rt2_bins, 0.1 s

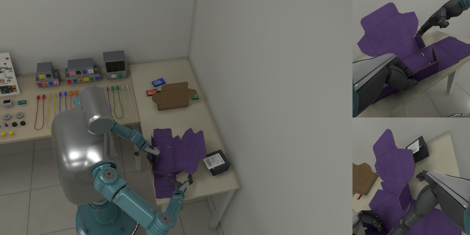R 452 -170 864, -9 95 -29, 92 -2 -38, 96, tips 15 -37 106, 21 130 107, 4 131 108. L 359 -22 832, -11 -26 -96, -97 23 5, 0, tips 14 -39 124, 17 -51 124, 5 -53 125. Base. Camera 60 -867 2387, 28 56 -78, 92 -38 6

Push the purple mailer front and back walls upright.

0 128 128 128 128 128 128 0 128 128 128 128 128 128 128 128 128 128 127 128 130 136 132 255 128 128 128 128 128 128 128 128 128 128 128 128
